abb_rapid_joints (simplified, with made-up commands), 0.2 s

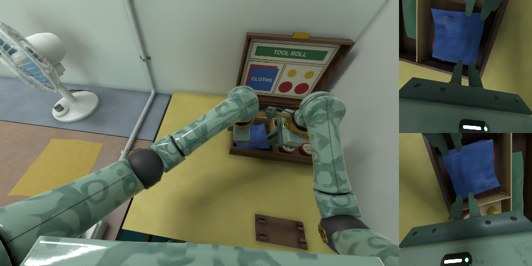R joints 26 16 -6 111 86 -144 -11, 480 -240 848, 21 18 -96, 98 -10 19, 15. L joints 53 -14 -52 71 63 -112 -2, 488 -136 844, 16 -22 -96, -98 9 -19, 15. Torso joints 303. Base. Head 3 54. Camera 153 4 1329, 58 3 -81, 5 -100 0
T_ROB_R: MoveAbsJ [25.8,16.0,-5.5,111.0,86.1,-144.1,-11.4], v10, fine, tool0;
T_ROB_R: g_MoveTo 14.7;
T_ROB_L: MoveAbsJ [52.6,-14.4,-52.4,70.8,63.2,-112.3,-2.2], v10, fine, tool0;
T_ROB_L: g_MoveTo 14.6;
Set_torso [303.2];
Set_base [0.0,0.0,0.0];
Set_head [2.9,54.4];

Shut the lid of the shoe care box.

T_ROB_R: MoveAbsJ [26.4,17.1,-6.2,111.2,87.8,-144.5,-9.8], v30, fine, tool0;
T_ROB_L: MoveAbsJ [52.8,-14.6,-52.2,71.1,63.6,-113.1,-1.7], v20, fine, tool0;
Set_head [3.1,54.4];
